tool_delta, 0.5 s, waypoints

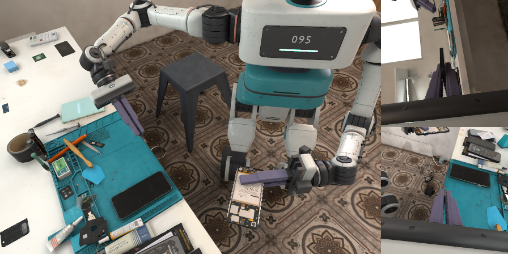R -205 561 513, 48 64 -59, -76 -3 -65, 5. L 96 589 339, -100 0 -8, 0 100 0, 8. Camera 640, -6 73 68, 100 8 0

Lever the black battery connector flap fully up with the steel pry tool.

R646482640530474466495 L500500500500500500493
